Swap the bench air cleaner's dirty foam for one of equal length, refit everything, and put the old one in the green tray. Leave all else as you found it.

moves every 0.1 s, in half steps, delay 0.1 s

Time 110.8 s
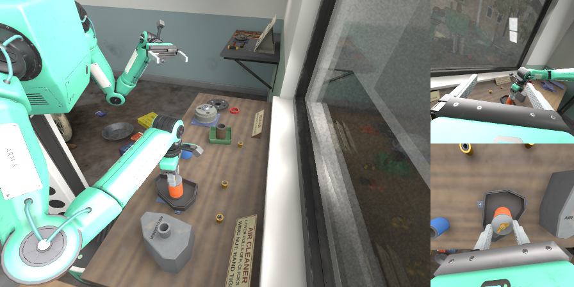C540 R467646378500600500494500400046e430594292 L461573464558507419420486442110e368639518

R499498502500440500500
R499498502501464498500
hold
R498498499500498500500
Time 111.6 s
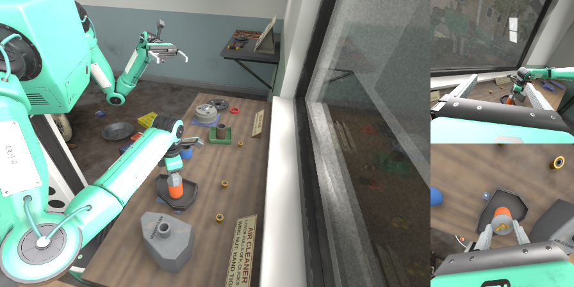C540 R467646377500600500537500407046e431591291 L461573464558507419420486442110e368639518

hold
hold
R497498503500504500500
R497498503500526500493
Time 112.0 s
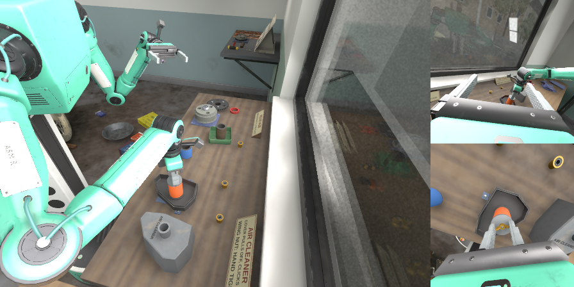C540 R467646377500600500536500407030e431591291 L461573464558507419420486442110e368639518

R497498503500546500500
R496498502500538500500
R496498502500518500504
hold
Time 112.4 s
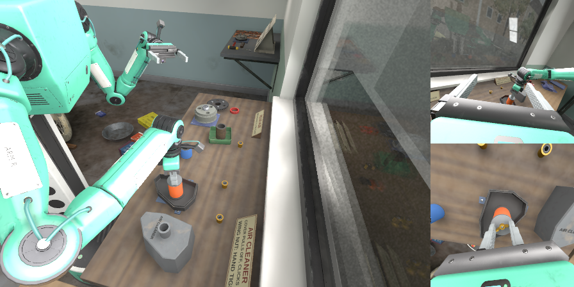C540 R467646377500600500514500401030e430592292 L461573464558507419420486442110e368639518

R497498503
hold
hold
R497498503501500498516
hold
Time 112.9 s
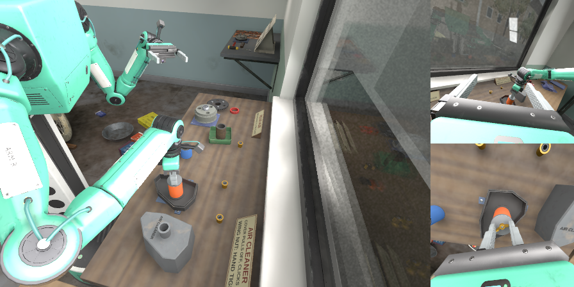C540 R467646377500600500513500401040e430593292 L461573464558507419420486442110e368639518

hold
hold
R497498500500490500500
R497498500500474500500
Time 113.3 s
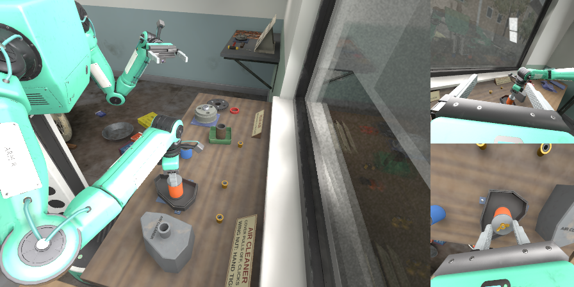C540 R467646377500600500514500401046e430593292 L461573464558507419420486442110e368639518

R499498502500450500500
R500498500500424500500
R498498499500406500500
R498498499500400500500
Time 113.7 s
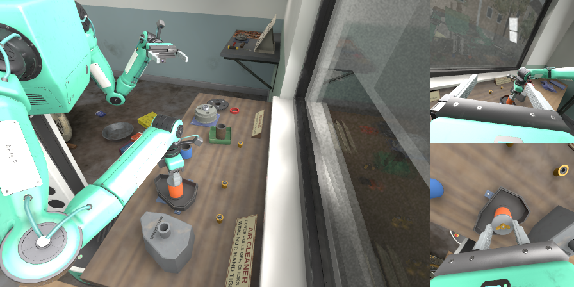C540 R467646377500600500555500416046e431591291 L461573464558507419420486442110e368639518

R497498500502398501500
R499498502502400501500
R499498502500412500500
R499498502500436500500
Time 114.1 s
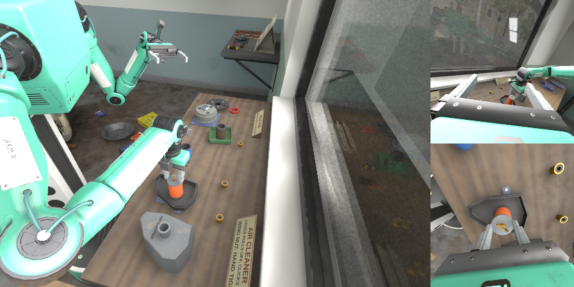C540 R467646377500600500597500475046e434586290 L461573464558507419420486442110e368639518

R497498500500462500500
R497498500500484500500
hold
hold
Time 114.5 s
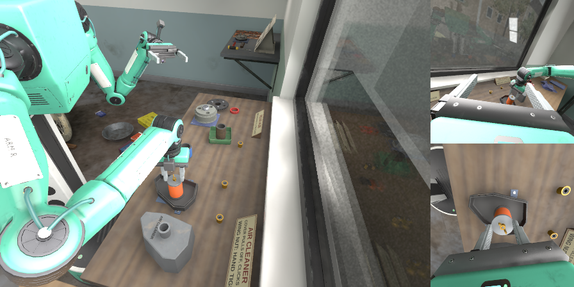C540 R467646377500600500600500500046e434585290 L461573464558507419420486442110e368639518

R500498500500500500471
hold
hold
hold
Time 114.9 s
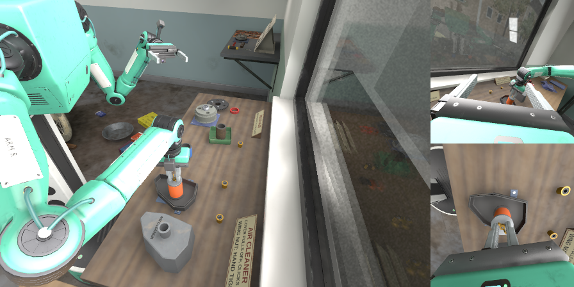C540 R467646377500600500600500500017e435585290 L461573464558507419420486442110e368639518

R497500500500506500500
R497500500500534500500e500500500
R497498500500564500500
R499498502498580499500
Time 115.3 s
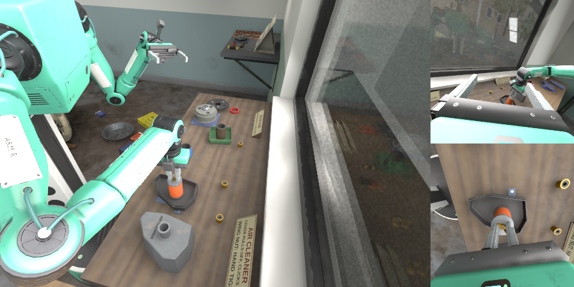C540 R467646377500600500599500483017e434585290 L461573464558507419420486442110e368639518

R497498500498576499500
R497498500500550500500
R497498500500520500500
R497498500500506500497
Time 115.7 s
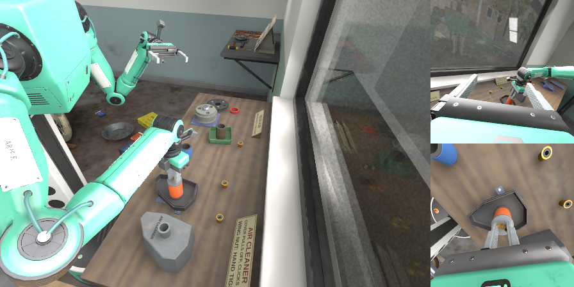C540 R467646377500600500582500443019e433587291 L461573464558507419420486442110e368639518

R497498500500502500500
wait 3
R497498500500536500500
R497498500498566499500
R497498500498552499500
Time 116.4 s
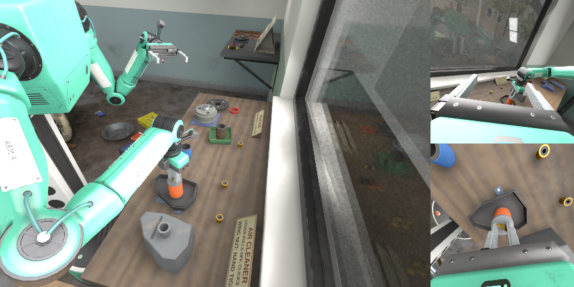C540 R467646377500600501577500436019e433588291 L461573464558507419420486442110e368639518

hold
hold
hold
R497498500499506502540
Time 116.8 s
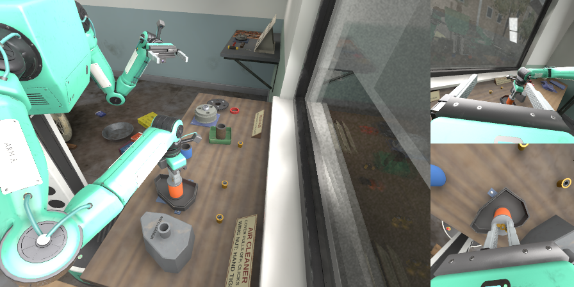C540 R467646377501600500562500421020e432589291 L461573464558507419420486442110e368639518

R497498500499504502540
R497498500500504500533
hold
hold
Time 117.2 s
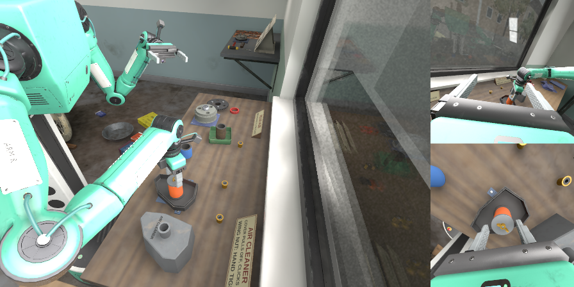C540 R467646377500600500560500420061e432589291 L461573464558507419420486442110e368639518

hold
R499490502
R499478502
R498466490501504498500
R498458472504510495500
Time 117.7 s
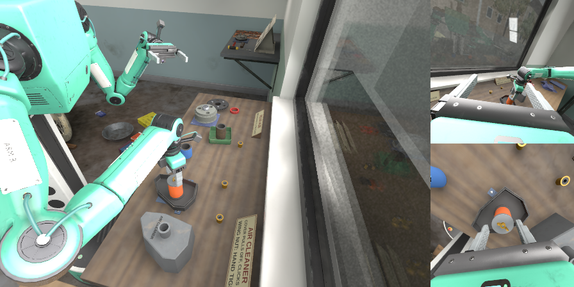C540 R467644378500600500560500420061e432589291 L461573464558507419420486442110e368639518

R496458446505518491500
R494464424508524488500
R494472411507526485500
R494476405507526485500
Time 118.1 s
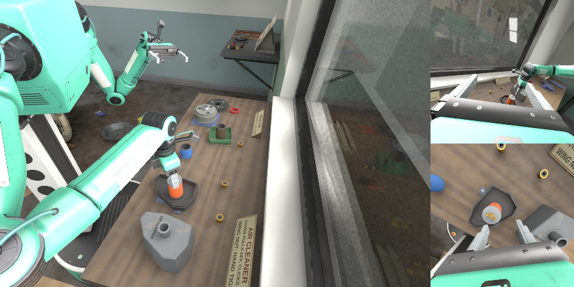C540 R467636367506600504549500413061e424579280 L461573464558507419420486442110e368639518

R495478404506526487500
R496480402505528485500
R497484405503526484500
R496486410503524484500
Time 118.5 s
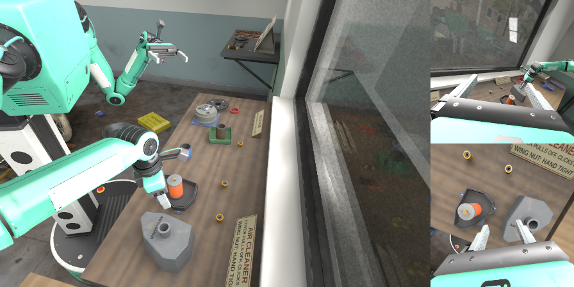C540 R466632346518598506531500405061e405557267 L461573464558507419420486442110e368639518

R495488422503522487500
R496492446502516491500
R496496471501508496500
hold
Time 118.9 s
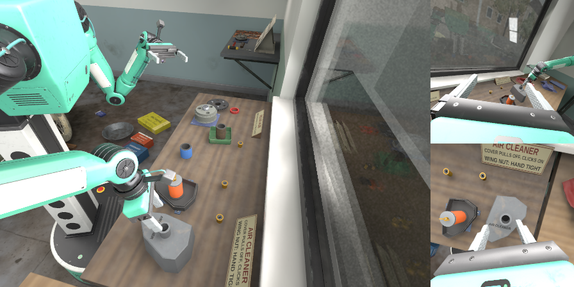C540 R465630330528596505516500401061e394538264 L460573464558507419420486442110e368639518

hold
hold
hold
hold
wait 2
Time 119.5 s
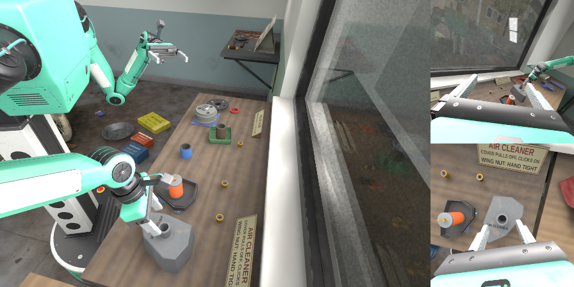C540 R465629328528596505515500401061e393536264 L461573464558507419420486442110e368639518

R502514504
R509534505
R513550503
R515558505
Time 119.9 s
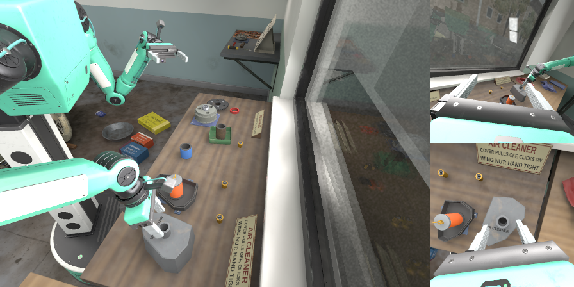C540 R467634329528596505515501401061e395540264 L461573464558507419420486442110e368639518

R512552505
R510538503498500499500
R503520503
hold
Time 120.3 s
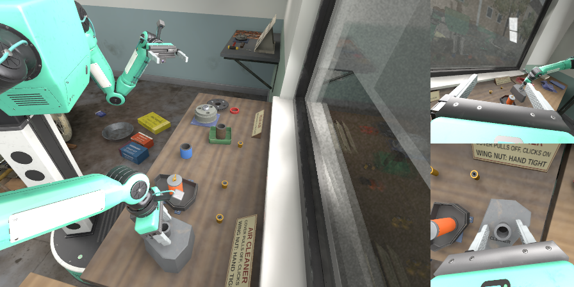C540 R470645329529596505515500401061e399549265 L461573464558507419420486442110e368639518

hold
hold
R499496502500500500464
hold
hold
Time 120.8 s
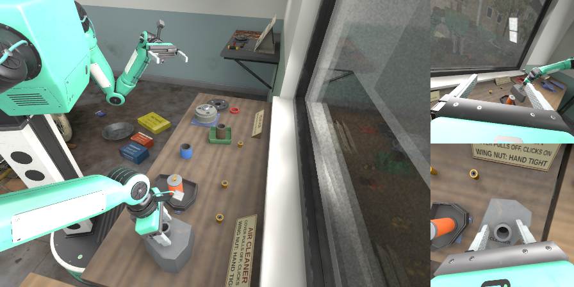C540 R470645330529596504515500401061e399550265 L461573464558507419420486442110e368639518

hold
hold
hold
R499488502
R499472502
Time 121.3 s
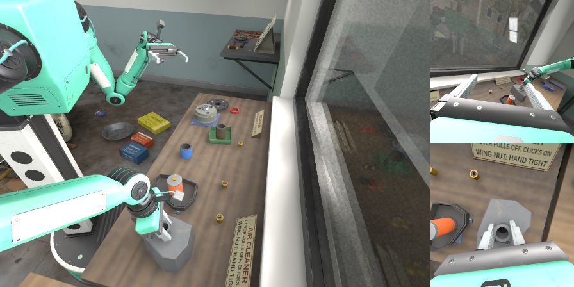C540 R470645330528596504515500401034e399550265 L461573464558507419420486442110e368639518

R498444509
R497412521
R499400541
R498406564
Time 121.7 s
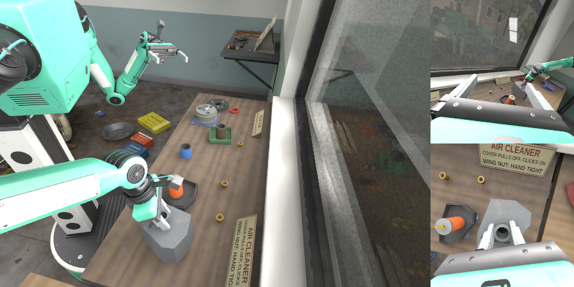C540 R470631332528596504515500401034e398545265 L461573464558507419420486442110e368639518

R498422585
R499440599e566580522
R499462609e588598538
R496480615e601610557
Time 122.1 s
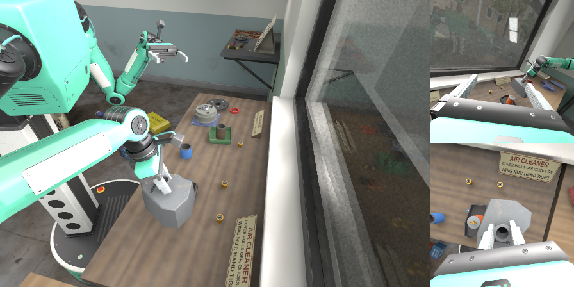C540 R469618348528596504515500401034e405554267 L461573464558507419420486442110e368639518

R495500614e601608570
R497522608e591600578
R497546584
R495568549
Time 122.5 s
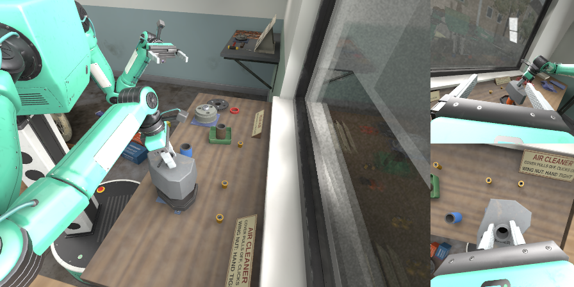C540 R469619373529596504515500401034e426577281 L461573464558507419420486442110e368639518

R494572519
R493558505
R497536500
hold
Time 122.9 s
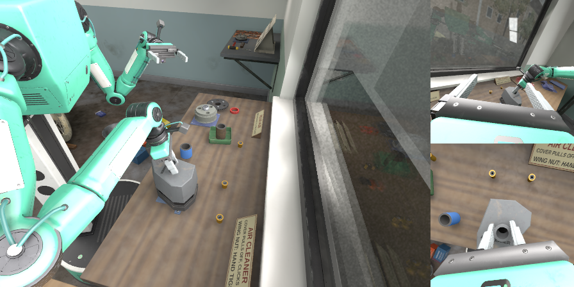C540 R469633378529596504515500401034e428586286 L460573464558507419420486442110e368639518

R497500500
hold
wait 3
R498498499
hold
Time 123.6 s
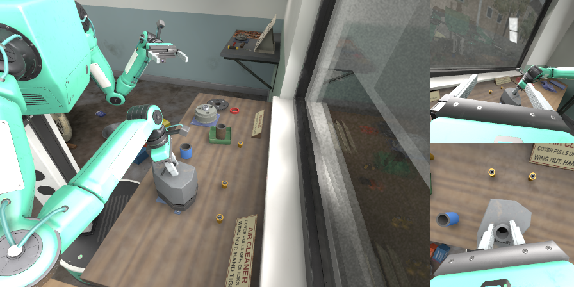C540 R469634378529596504515500401034e427587286 L461573464558507419420486442110e368639518

hold
R499496502
hold
R499498502
R497508500
R496518499500502500500
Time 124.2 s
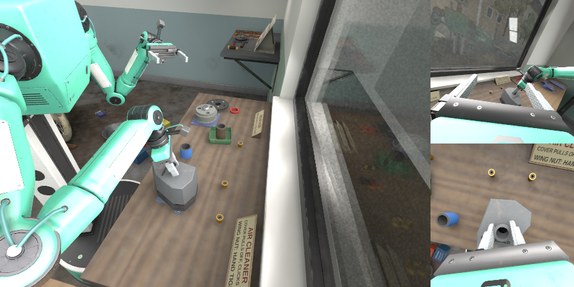C540 R469634377529596504515500401034e427587286 L461573464558507419420486442110e368639518

R498522499
R498522499
R497522500
R497528500
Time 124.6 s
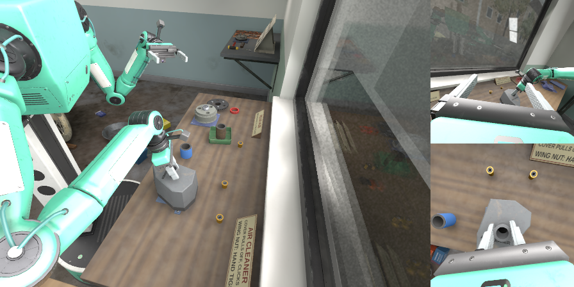C540 R469638377529596504514500401034e426588286 L460573464558507419420486442110e368639518

R497538500
R497542497
hold
hold
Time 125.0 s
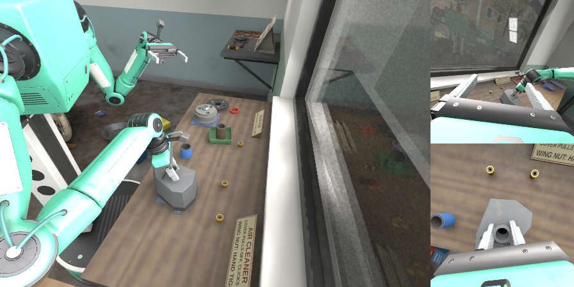C540 R469640377530595505514500401034e425589286 L460573464558507419420486442110e368639518

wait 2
R497522497
R498512499
R498502499
R498494499
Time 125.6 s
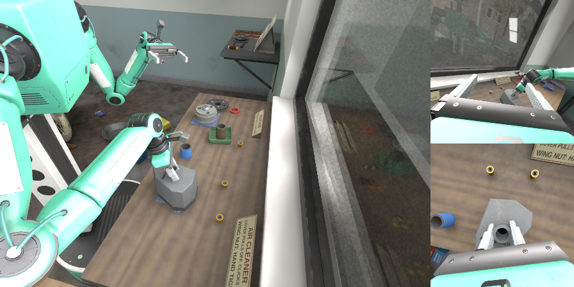C540 R469640377530595505514500401034e425589286 L461573464558507419420486442110e368639518

R498492499
hold
hold
hold
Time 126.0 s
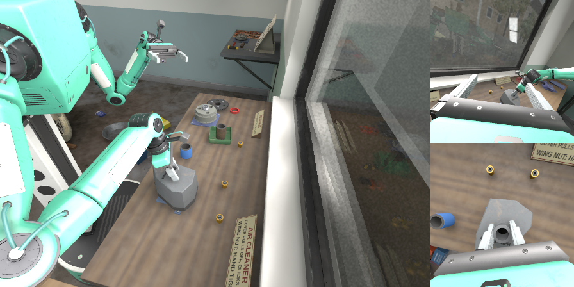C540 R469640377530595505514500401034e425589286 L461573464558507419420486442110e368639518

R498492499499500502527
hold
hold
R497500500
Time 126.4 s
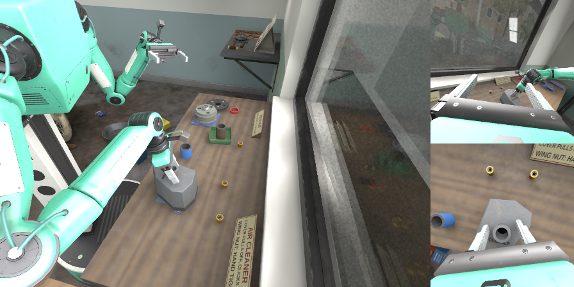C540 R469639377529595504514500401061e425589286 L461573464558507419420486442110e368639518

R499498502
R499484502
R497466500
R494444500
R487428500e517472496
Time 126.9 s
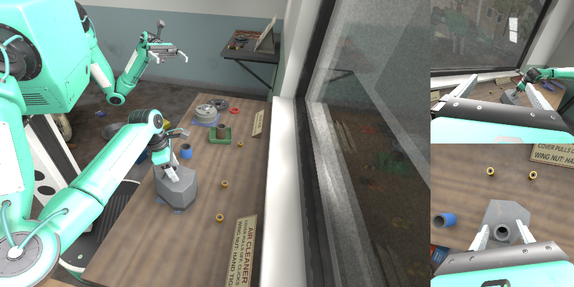C540 R469636377529596504514500401061e426588286 L461573464558507419420486442110e368639518

R476418498
R466418497
R469436497
R477458496
